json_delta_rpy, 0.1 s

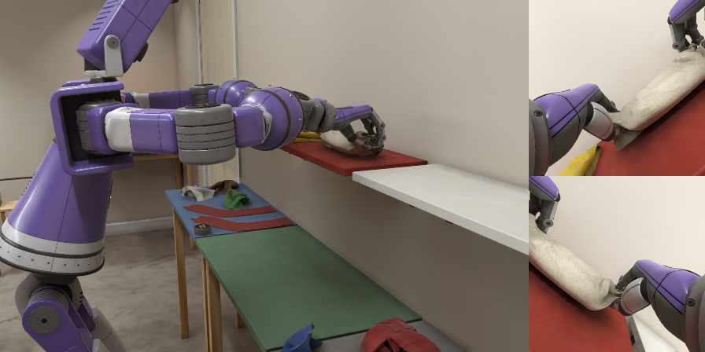R 620 -260 417, 63 0 -77, 77 12 63, 0, tips 17 42 123, 22 56 126, 4 55 126, -13 49 122. L 619 -57 416, 63 1 -78, -77 16 -62, 0, tips 16 -39 123, 23 -52 126, 4 -50 125, -13 -48 122. Base. Camera 17 -1287 605, 31 93 -22, 95 -32 -2

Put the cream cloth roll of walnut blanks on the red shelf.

{}
